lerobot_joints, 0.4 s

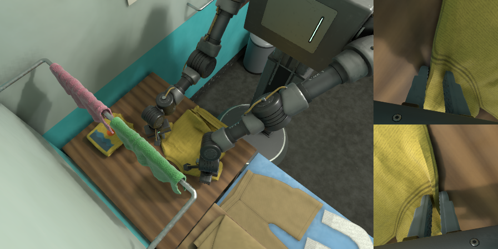R joints 31 -2 -1 55 0 -88 -61, 586 -235 774, -4 2 -100, 89 -46 -5, 12. L joints 64 -18 -141 16 -50 31 84, 578 50 774, -4 -2 -100, -88 -47 4, 23. Torso joints 861. Base. Camera 854 218 1882, -32 -33 -89, -68 73 -2
{"right_j1.pos": 30.7, "right_j2.pos": -1.7, "right_j3.pos": -0.5, "right_j4.pos": 54.8, "right_j5.pos": -0.1, "right_j6.pos": -87.9, "right_j7.pos": -61.0, "right_grip.pos": 11, "left_j1.pos": 63.6, "left_j2.pos": -17.9, "left_j3.pos": -140.6, "left_j4.pos": 15.5, "left_j5.pos": -49.9, "left_j6.pos": 30.6, "left_j7.pos": 83.8, "left_grip.pos": 21, "t1.pos": 860.7, "forward.pos": 0.0, "left.pos": 0.0, "turn_left.pos": 0.0}

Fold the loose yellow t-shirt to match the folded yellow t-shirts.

{"right_j1.pos": 30.8, "right_j2.pos": -1.7, "right_j3.pos": -0.6, "right_j4.pos": 54.0, "right_j5.pos": -0.1, "right_j6.pos": -87.2, "right_j7.pos": -60.9, "right_grip.pos": 10, "left_j1.pos": 63.2, "left_j2.pos": -18.2, "left_j3.pos": -144.0, "left_j4.pos": 15.4, "left_j5.pos": -47.7, "left_j6.pos": 32.7, "left_j7.pos": 86.4, "left_grip.pos": 12, "t1.pos": 860.2, "forward.pos": 0.0, "left.pos": 0.0, "turn_left.pos": 0.0}
